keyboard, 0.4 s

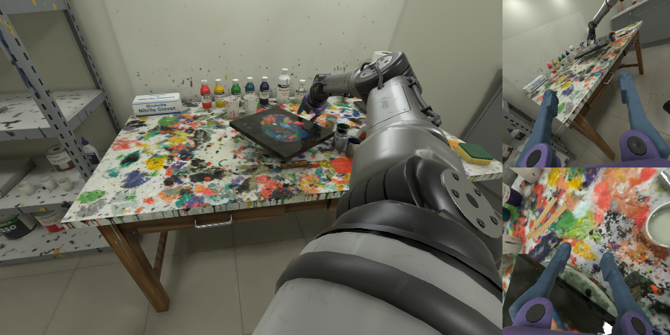R 233 398 866, -8 81 59, 65 49 -58, 50. L -424 295 171, 66 7 75, 73 19 -65, 100. Camera 1218, 0 62 79, 100 0 0

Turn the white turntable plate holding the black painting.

R> f7 L> f7
